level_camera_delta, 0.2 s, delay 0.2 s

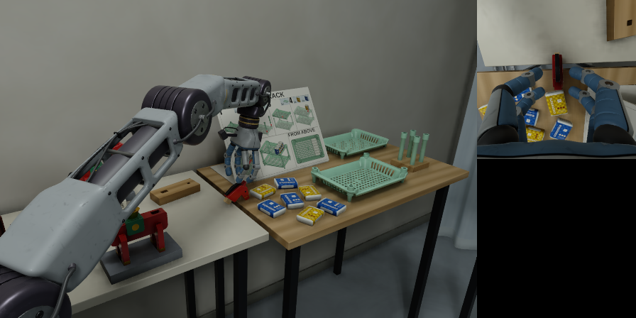R 1 464 1005, -17 98 -10, -51 0 86, 41, tips 19 -29 146, 18 28 146, -18 29 146, -18 -29 146. Camera 554, 0 38 93, 100 0 0

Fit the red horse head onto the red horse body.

R500502500500500500501t500500500i500500500m500500500r500500500
